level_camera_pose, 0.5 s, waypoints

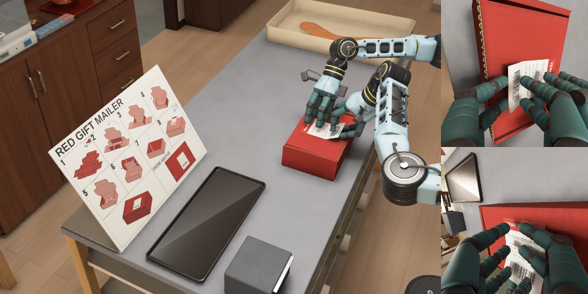R 265 828 1103, -37 77 -52, 41 64 66, 11, tips 19 -14 131, 19 14 131, -19 13 131, -19 -14 131. L 333 827 1068, -42 88 21, -78 -47 40, 14, tips 19 15 131, 19 -16 131, -19 -15 131, -19 16 131. Base. Camera 1764, -1 64 77, 100 1 0
R566707526463577448541564566011t500500500i500500500m500500500r500500500 L583707517458588521422453540014t500500500i500500500m500500500r500500500 B500500500

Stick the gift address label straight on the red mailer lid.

R566706526463577448541563566032i500521504m500525504 L587700512458588521422453540014t500501500r500500499
